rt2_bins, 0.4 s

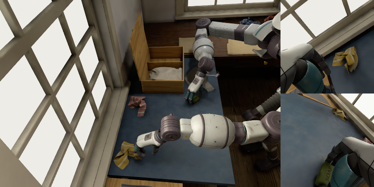R 615 -153 24, 1 1 -100, 93 38 1, 64, tips 21 15 153, 29 99 155, 6 99 154. L 1055 246 174, 0 0 -100, -92 38 0, 31, tips 21 -32 153, 30 -84 154, 6 -83 155. Base. Camera 1153 883 1156, -12 -73 -67, -96 26 -11

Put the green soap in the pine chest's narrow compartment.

0 128 128 128 128 128 128 157 129 146 125 128 117 126 128 123 127 128 128 128 128 128 128 189 128 128 128 128 128 128 128 128 128 128 128 128
